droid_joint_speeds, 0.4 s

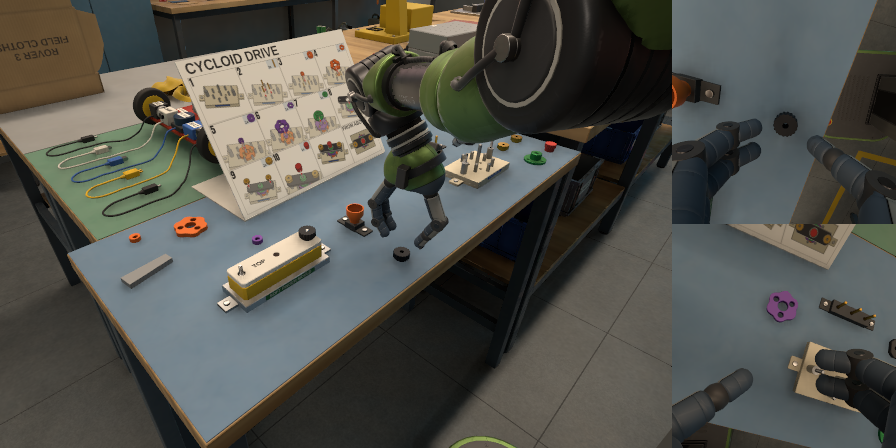R joints 30 -18 109 33 -95 37, 392 -318 131, 45 -13 -88, 21 -95 25, 49, tips 0 -34 131, 12 33 132, -12 33 132. L joints -39 14 63 23 -107 38, 375 -68 55, 5 -1 -100, -100 3 -5, 40, tips 0 29 145, 12 -28 147, -12 -28 146. Torso joints 826. Base. Camera 151 449 449, 47 -68 -56, -83 -56 0

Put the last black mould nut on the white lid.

[0.01, 0.00, 0.00, 0.00, 0.00, 0.00, 0.61, 0.000, 0.000, 0.000, 0.000, 0.000, 0.000, 0.000, 0.000, 0.000, 0.00, 0.01, -0.03, 0.00, 0.01, -0.01, 0.68, 0.000, 0.000, 0.000, 0.000, 0.000, 0.000, 0.000, 0.000, 0.000, 0.000, 0.000, 0.000, 0.000]
